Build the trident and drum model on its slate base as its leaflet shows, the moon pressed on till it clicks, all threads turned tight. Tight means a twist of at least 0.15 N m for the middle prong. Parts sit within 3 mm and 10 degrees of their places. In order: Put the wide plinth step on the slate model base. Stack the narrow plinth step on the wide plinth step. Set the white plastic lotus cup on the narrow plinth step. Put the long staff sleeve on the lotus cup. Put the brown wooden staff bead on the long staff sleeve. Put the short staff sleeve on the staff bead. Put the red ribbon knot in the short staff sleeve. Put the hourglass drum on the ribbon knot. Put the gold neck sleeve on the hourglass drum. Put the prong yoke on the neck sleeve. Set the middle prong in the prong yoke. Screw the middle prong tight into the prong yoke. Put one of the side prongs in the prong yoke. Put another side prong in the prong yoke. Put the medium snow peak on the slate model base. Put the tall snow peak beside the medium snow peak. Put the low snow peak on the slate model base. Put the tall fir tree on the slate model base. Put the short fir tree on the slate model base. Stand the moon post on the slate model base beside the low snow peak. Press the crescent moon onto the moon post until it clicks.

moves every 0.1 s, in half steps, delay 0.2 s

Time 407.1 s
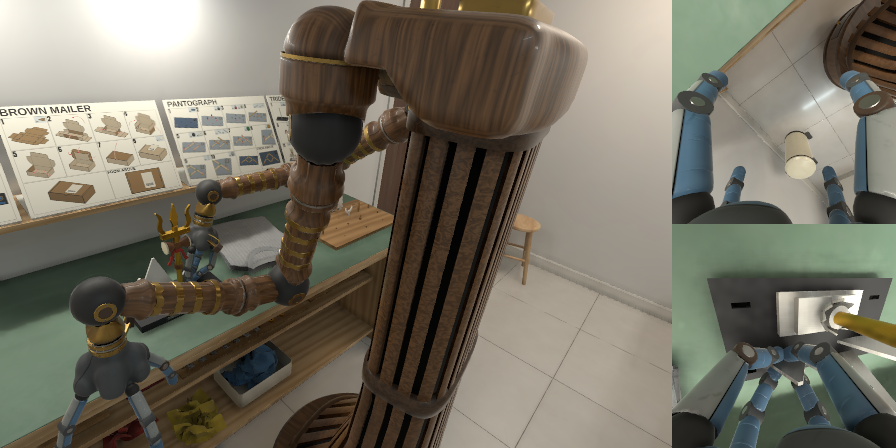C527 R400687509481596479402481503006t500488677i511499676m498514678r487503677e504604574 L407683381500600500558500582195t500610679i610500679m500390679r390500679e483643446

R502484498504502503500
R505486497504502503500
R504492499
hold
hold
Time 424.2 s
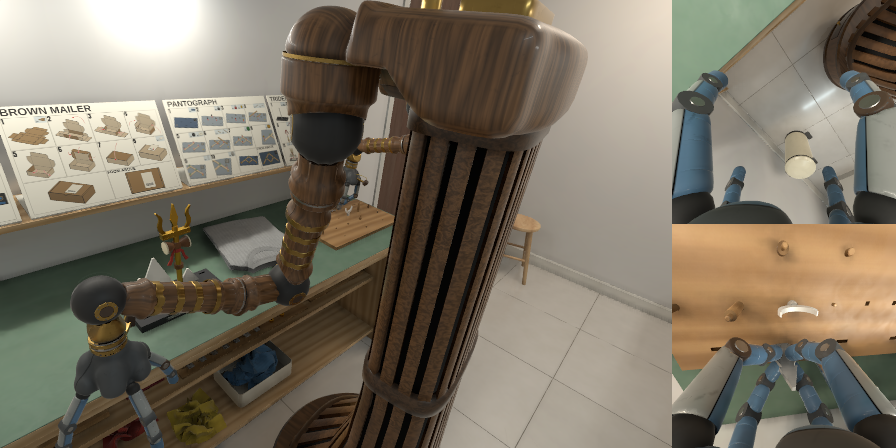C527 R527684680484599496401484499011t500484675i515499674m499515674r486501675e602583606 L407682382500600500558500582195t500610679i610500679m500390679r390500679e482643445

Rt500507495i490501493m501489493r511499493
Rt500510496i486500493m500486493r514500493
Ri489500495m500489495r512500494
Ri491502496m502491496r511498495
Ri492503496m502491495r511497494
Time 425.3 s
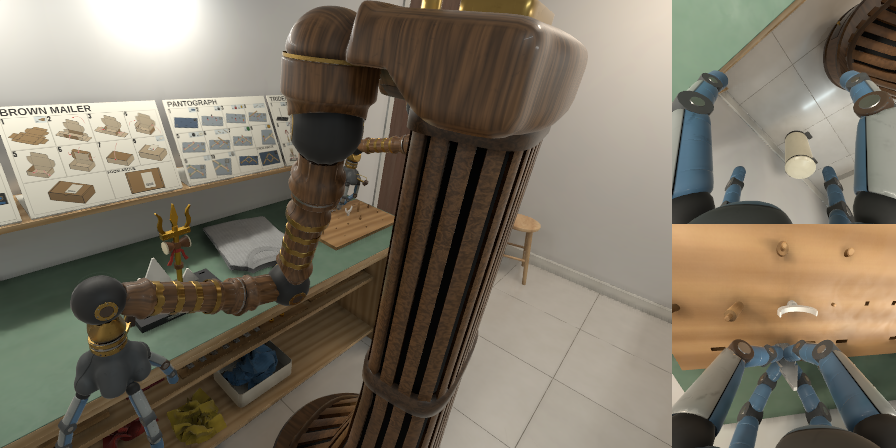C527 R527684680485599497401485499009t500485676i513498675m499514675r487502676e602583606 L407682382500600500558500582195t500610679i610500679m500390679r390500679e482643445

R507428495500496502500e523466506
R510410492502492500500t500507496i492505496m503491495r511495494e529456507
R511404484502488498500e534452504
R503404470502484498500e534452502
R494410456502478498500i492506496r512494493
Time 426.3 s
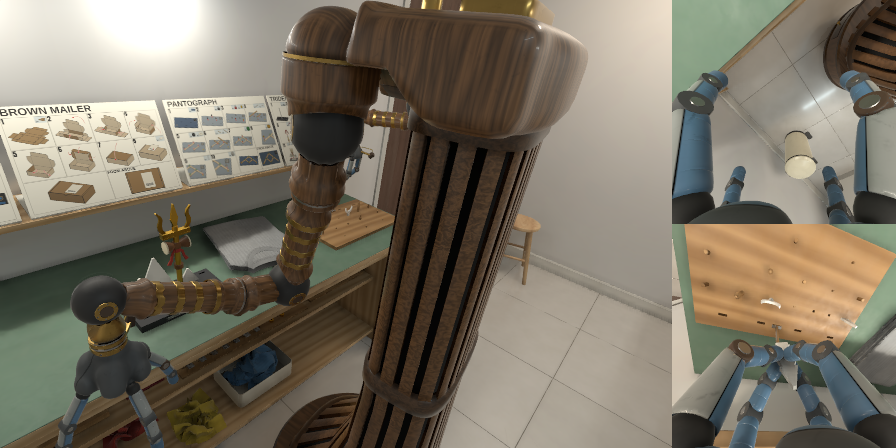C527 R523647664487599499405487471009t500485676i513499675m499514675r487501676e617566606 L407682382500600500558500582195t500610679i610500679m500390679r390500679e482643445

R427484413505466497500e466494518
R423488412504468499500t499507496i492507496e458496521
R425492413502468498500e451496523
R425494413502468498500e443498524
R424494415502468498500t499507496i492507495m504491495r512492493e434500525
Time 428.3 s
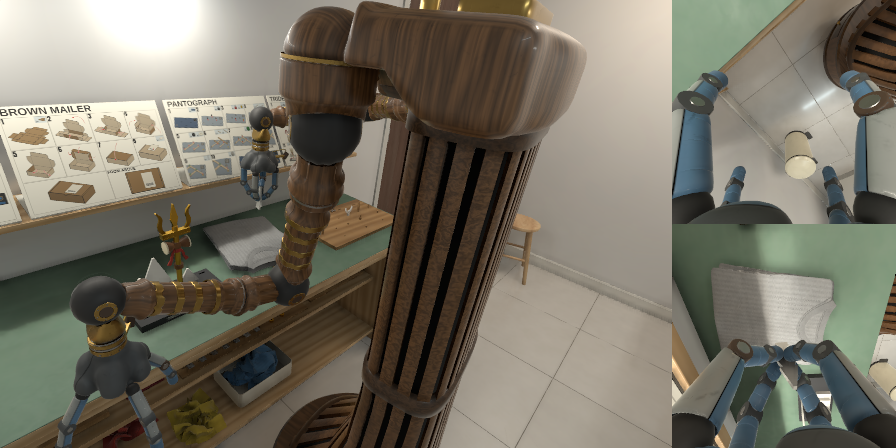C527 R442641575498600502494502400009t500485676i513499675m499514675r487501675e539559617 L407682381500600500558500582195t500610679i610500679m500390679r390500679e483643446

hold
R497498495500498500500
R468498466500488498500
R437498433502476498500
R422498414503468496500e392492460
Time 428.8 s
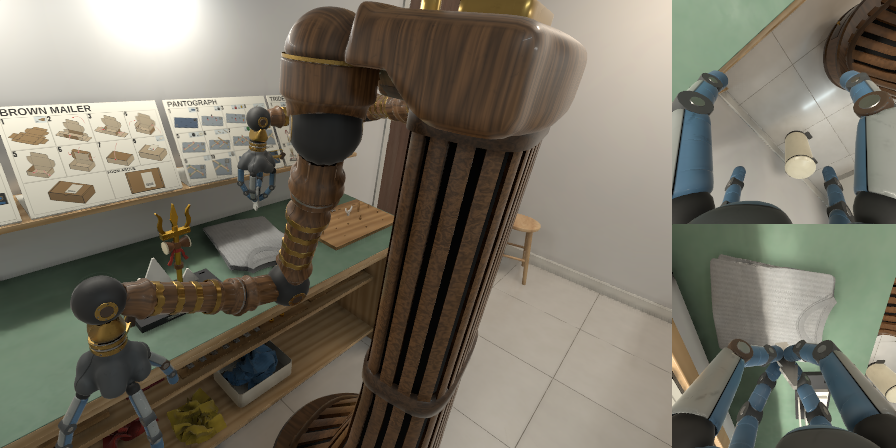C527 R440641573497600502496502400009t500485676i514499675m499514675r487501675e537559616 L407682382500600500558500582195t500610679i610500679m500390679r390500679e482643446

R423498412503468496500e387490451
R424498415502468498500e394494446
R426498417502468498500e399494441
R425498419500468498500t499507496i493510496m506491495e401496433
R426498417500468498500t499507496e406496428
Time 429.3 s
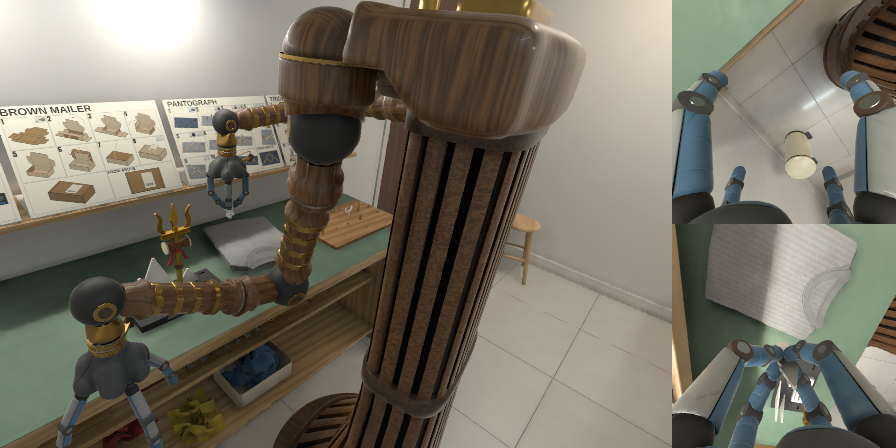C527 R419642551500600503526503403009t500485676i514499675m499514675r487501675e510558605 L407683381500600500558500582195t500610679i610500679m500390679r390500679e483643446

R428500418500468498500t499507496e411500422
R428498418500468498500t499507496e414496417
R428500418500468498500t499507496
R428500418500468500500t499507496
R430502416500468498500t499507496
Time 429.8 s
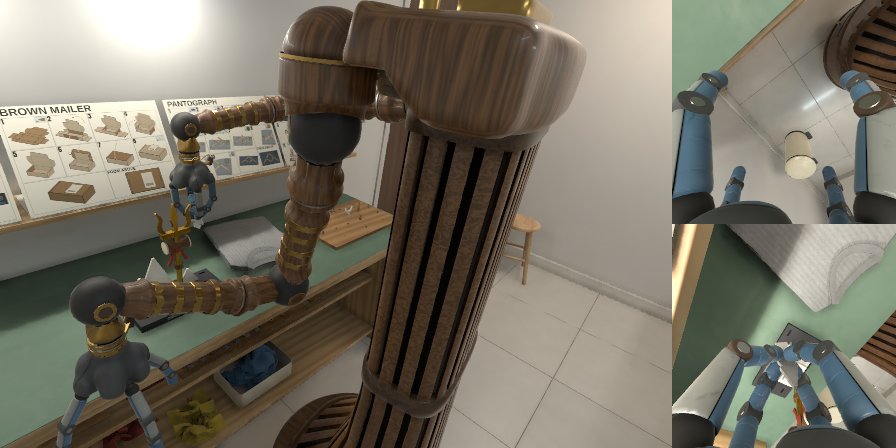C527 R398642528504600504554502416009t500485676i514499675m499514675r487501675e485556584 L407682381500600500558500582195t500610679i610500679m500390679r390500679e483643446

R430502416500468498500t499507496e431496390
R433504412500466498500t499507496e438494383
R437506411500464500500t499507496e445500378
R446514409498462498500t499507496e453508367
R456520407498462498500t499507496m507491495e462514363
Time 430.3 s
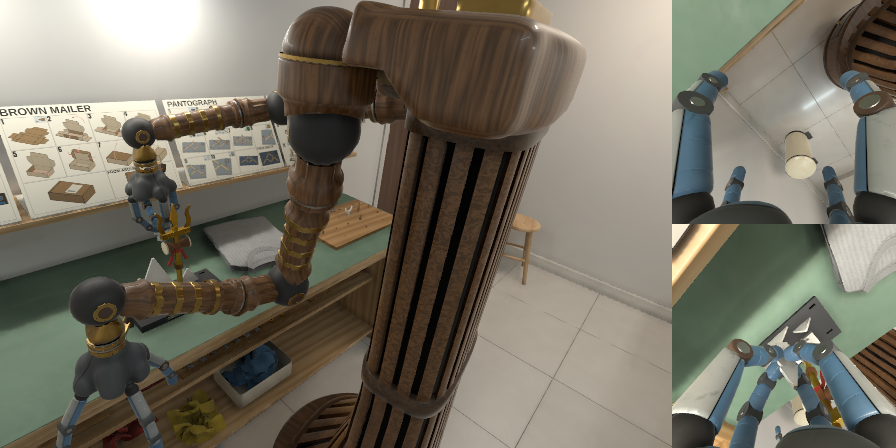C527 R379643504507600506577498437009t500485676i514499675m499514675r487501675e466556555 L407682381500600500558500582195t500610679i610500679m500390679r390500679e483643446

R477530404500460498500t499507496e475518371
R497540406500458498500t499507496e485522385
R518552414498458498500t499507496e496530414
R536564425499460496500t498507496m507491494e505536438
R543574441498466498500t498507496e506540458
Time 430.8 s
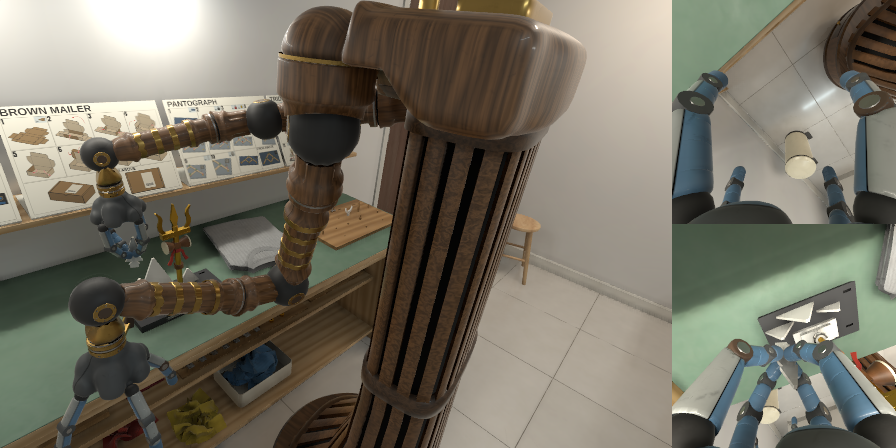C527 R371651478510599507595493470009t500485676i514499675m500514675r487501675e457559520 L407683381500600500558500582195t500610679i610500679m500390679r390500679e483643446

R543580453496470497500t498507496
R536572468496478497500t498507496
R528560481498486498500t498507496
R516542489500492500500t498507496
R509528494t498507496
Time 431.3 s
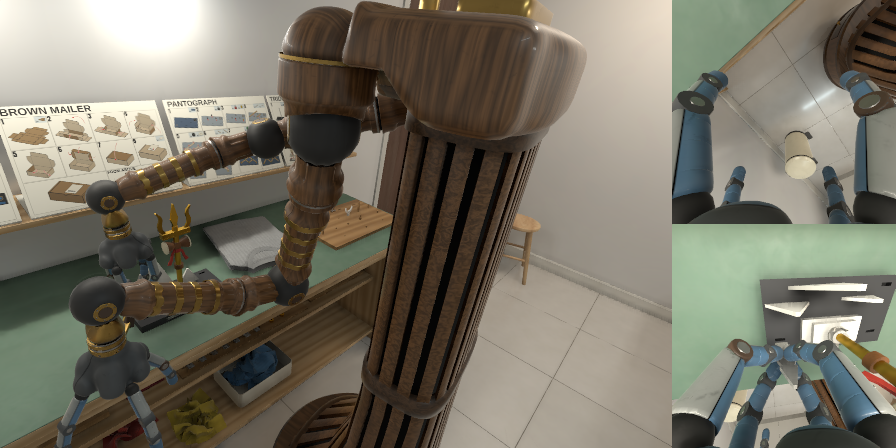C527 R381672465512599508599489498009t500485676i514499675m500514675r487501675e459569510 L407682381500600500558500582195t500610679i610500679m500390679r390500679e483643446

R506512499t498507496
R506504501t498507496
Rt498507496
Rt498507496
Rt498507496
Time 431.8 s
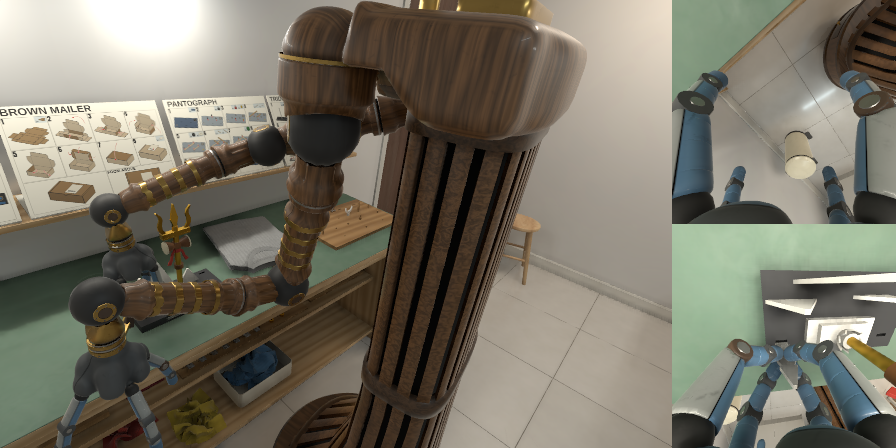C527 R382677464511599509599488500009t500485676i514499675m500514675r487501675e461573506 L407682381500600500558500582195t500610679i610500679m500390679r390500679e483643446

Rt498507496
Rt498507496
Rt498507496m507491495
R506498503t498507496i492510495
R508498503t498507496
R508498503t498507496
Rt498507496
Rt498507496
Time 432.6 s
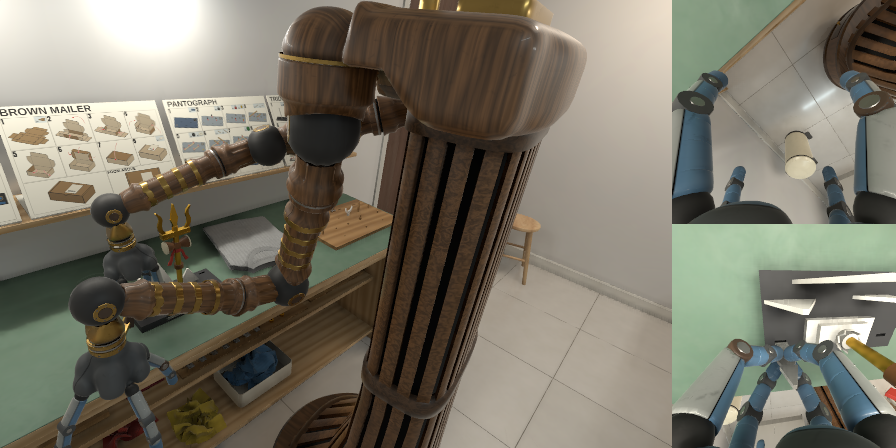C527 R383677464511599509599489500009t500485676i514499675m500514675r487501675e461574507 L407683381500600500558500582195t500610679i610500679m500390679r390500679e483643446

Rt498507496
Rt498507496
Rt498507496
Rt498507496
Rt498507496
Rt498507496
R504498501500498500500t498507496
R502498498502498500500t498507496m508491495
R503500496504498499500t498507496
R503506496506498499500t498507496
R505512497t498507496m508491494
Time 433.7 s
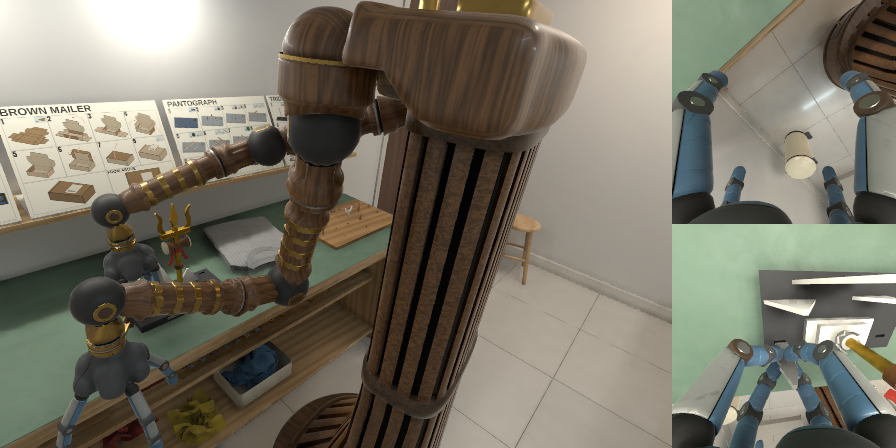C527 R383678464511599509599488501009t500485676i514499675m500514675r487501675e461574507 L407682381500600500558500582195t500610679i610500679m500390679r390500679e483643446

R504514499t498507496
R504514501t498507496
R506512503t498507496
R506508501t498507496
Rt498507496
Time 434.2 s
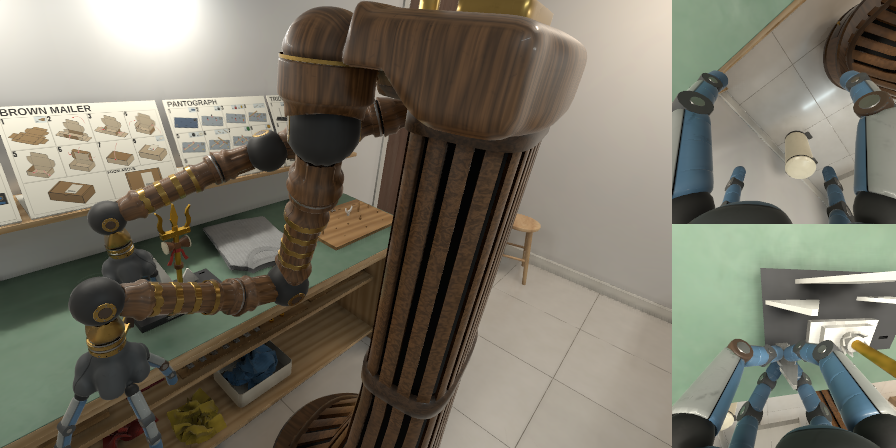C527 R383681463512599512599488501009t500485676i514499675m500514675r487501675e462575499 L407683381500600500558500582195t500610679i610500679m500390679r390500679e483643446

Rt498508496
R504498501t498508496m508491495
Rt498507496
Rt498507496
Rt498507496
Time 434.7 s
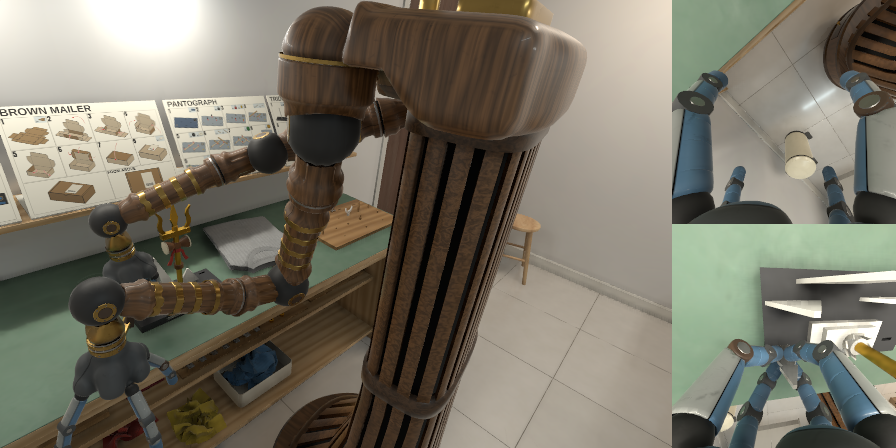C527 R383683463512599512599488501009t500485676i514499675m500514675r487501675e462576499 L407683381500600500558500582195t500610679i610500679m500390679r390500679e483643446

Rt498507496
Rt498507496
Rt499505497i495504497m504494497r507496496
Rt500501499i499501499m501499499r502498499
Rt500499500i501500500m500501500r499500500
Rt500498500i501501500m500502500r499499500
Rt500498500i502501500m501502500r498499500
Rt500498500i503501500m501502500r497499500
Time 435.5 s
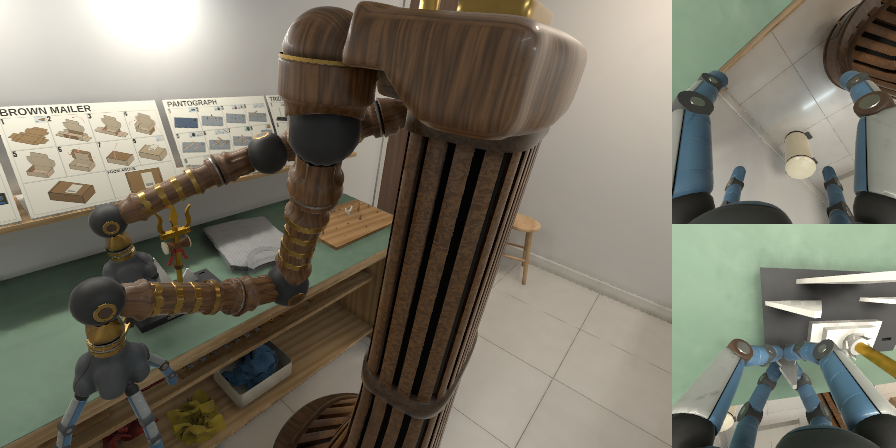C527 R383683463512599512599488501010t500484676i514498675m499514675r487501676e462576498 L407683381500600500558500582195t500610679i610500679m500390679r390500679e483643446

Rt500498500i503501500m501502500
Rr498499500
Rt500499500
Rt500497501i503501502m500503502r496499502
Rt500496502i504501503m500505503r495500503
Ri505501503r495500503
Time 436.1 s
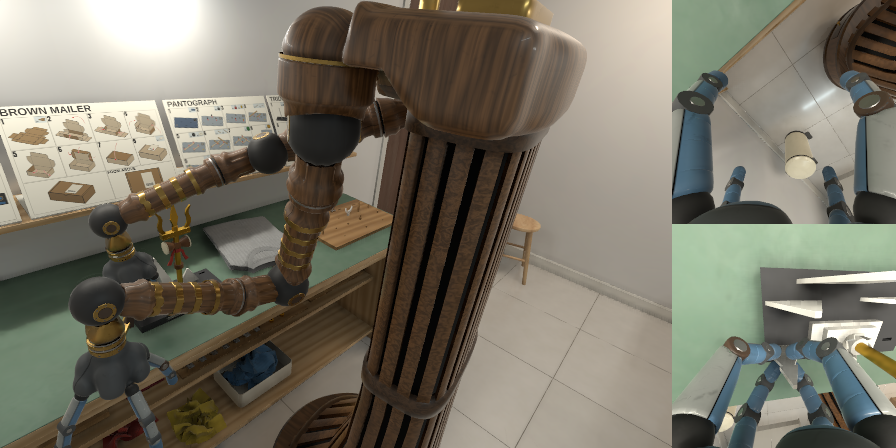C527 R383683463512599512599488501017t500481676i518499675m500518675r483501676e462576498 L407682381500600500558500582195t500610679i610500679m500390679r390500679e483643446

Rt500498501m500504501r496500501
R504492501m500502501
R504482501
R506466501t500499500
R506440501i501500500m500501500e487468536
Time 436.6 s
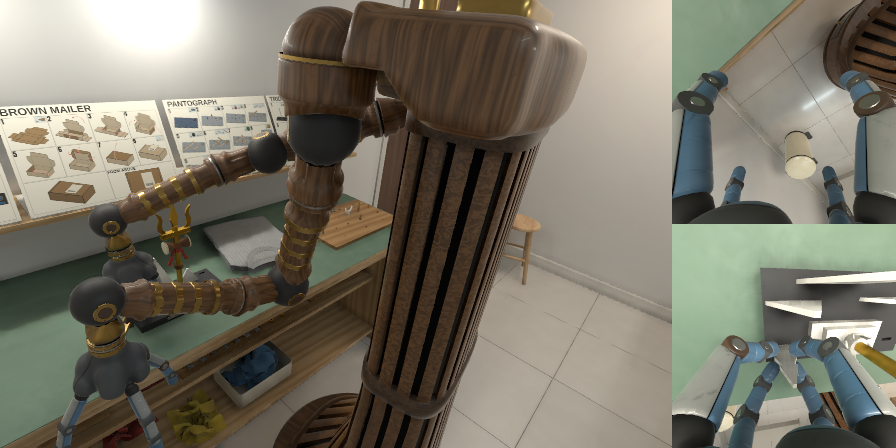C527 R382682463512599512599488501027t500477678i523500678m500523678r477500678e462576499 L407683381500600500558500582195t500610679i610500679m500390679r390500679e483643446

R511420498500502500500e484456544
R526416482500508500500e488458545
R545426466502516500500e494466542
R566446453502524502500e495480538
R583466448502532502500e501492537
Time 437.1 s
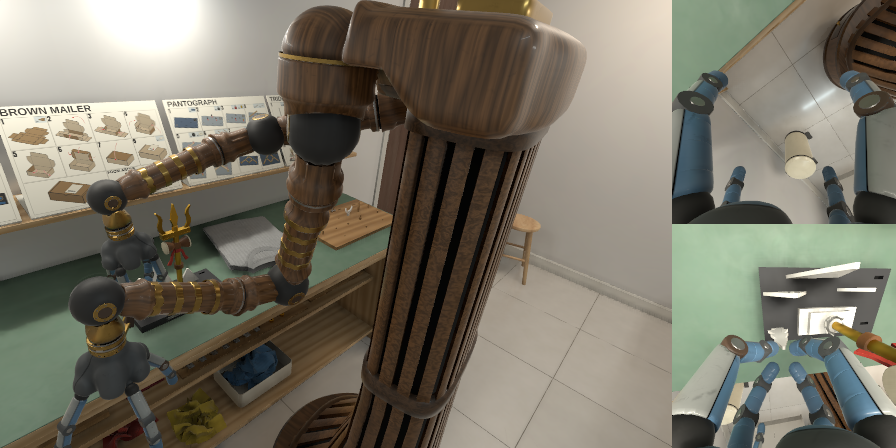C527 R386665461511599512599489497029t500476678i524500678m500524679r476500678e459567512 L407682381500600500558500582195t500610679i610500679m500390679r390500679e483643446

R595480457501540504500e505502542
R600486478503546505500e509510550
R602494509503550505500e516514570
R597498536501554504500e522514588
R586500563501554504500
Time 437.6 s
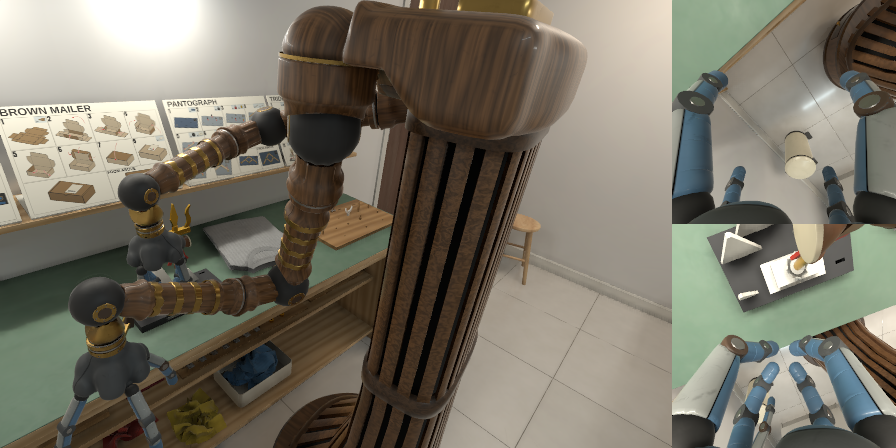C527 R409657451509599511593496463029t500476678i524500678m500524679r476500678e459565526 L407683381500600500558500582195t500610679i610500679m500390679r390500679e483643446

R575502581502552502500
R567504590502550502500
R560504594502548502500e549514597
R555504598504546503500e554508595
R553504599504546503500e560512592
